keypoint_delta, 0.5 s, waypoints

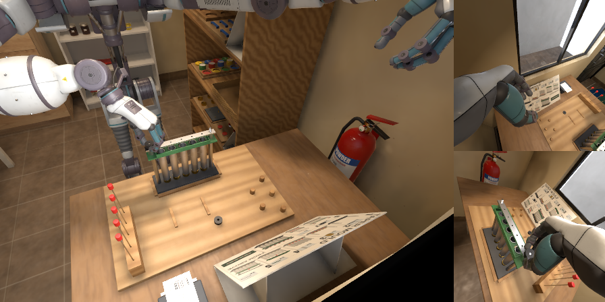R -235 561 588, 0 100 0, 90 0 -43, 20, tips 21 37 152, 33 78 154, 9 77 154. L 370 210 536, -53 85 4, -21 -18 96, 42, tips 22 -27 153, 30 -89 155, 6 -89 154. Base. Camera 807, 3 71 71, 100 -4 0

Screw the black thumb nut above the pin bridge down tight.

R499498504528500502476500490t502515496i499493498m500492497 L500500500498500504500502496t500500500i500501500m500499501 B500500500
